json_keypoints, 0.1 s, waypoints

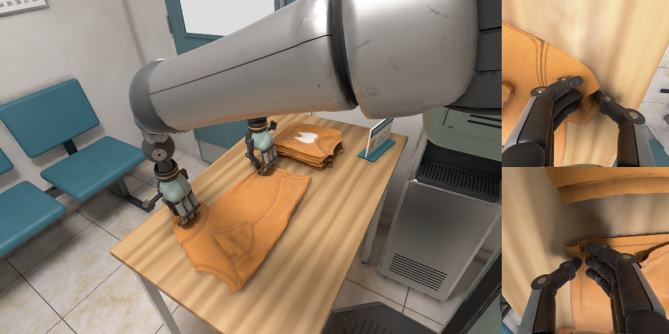R 566 -129 19, -2 1 -100, -100 -7 2, 4, tips 0 -14 145, 23 10 146, 0 7 147, -23 7 147. L 629 174 19, -2 0 -100, 100 6 -2, 18, tips 0 20 144, 23 -13 146, 0 -16 146, -23 -16 146. Base. Camera 84 481 618, 52 -60 -61, -79 -60 -8
{"right": {"points": [569.2, -129.5, 139.3, 578.5, -127.9, 19.0, 554.4, -129.6, 19.6], "thumb": [0.0, -14.5, 145.2], "index": [23.0, 9.6, 146.4], "middle": [0.0, 7.3, 147.0], "ring": [-23.0, 6.7, 147.0]}, "left": {"points": [631.5, 174.8, 139.2, 647.7, 175.6, 18.8, 609.9, 173.4, 19.7], "thumb": [0.0, 20.0, 144.3], "index": [23.0, -12.7, 146.4], "middle": [0.0, -15.6, 146.1], "ring": [-23.0, -16.3, 146.0]}, "base": [0.0, 0.0, 0.000]}

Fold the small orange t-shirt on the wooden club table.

{"right": {"points": [564.0, -130.0, 135.3, 571.2, -129.2, 15.1, 551.3, -130.6, 15.6], "thumb": [0.0, -13.1, 144.4], "index": [23.0, 4.6, 146.4], "middle": [0.0, 0.0, 146.1], "ring": [-23.0, 0.7, 147.0]}, "left": {"points": [625.0, 175.8, 135.9, 635.9, 175.5, 15.5, 606.4, 174.2, 16.4], "thumb": [0.0, 16.9, 144.3], "index": [23.0, -6.2, 147.4], "middle": [0.0, -10.4, 147.1], "ring": [-23.0, -11.1, 147.0]}, "base": [-0.1, 0.1, 0.000]}
